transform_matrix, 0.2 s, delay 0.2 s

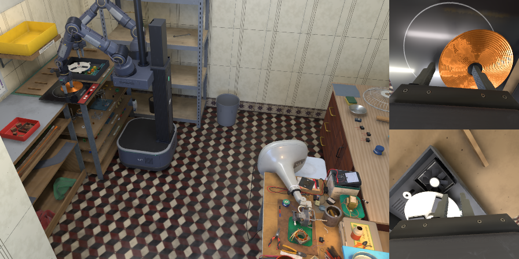R 553 -125 97, 0 0 -100, -56 -83 0, 25. L 460 292 40, 0 -1 -100, 1 -100 1, 80. Base. Camera -831 2178 1316, 14 -77 -62, -98 -19 1
right matrix: 0.831 -0.556 -0.005 0.553 -0.556 -0.831 0.002 -0.125 -0.005 0.001 -1.000 0.097; gripper: 0.025
left matrix: 1.000 0.008 -0.002 0.460 0.008 -1.000 -0.007 0.292 -0.003 0.007 -1.000 0.040; gripper: 0.080
base: 0.000 0.000 0.000

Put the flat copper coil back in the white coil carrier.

left matrix: 1.000 0.008 0.006 0.460 0.008 -1.000 -0.005 0.292 0.006 0.005 -1.000 0.038; gripper: 0.040
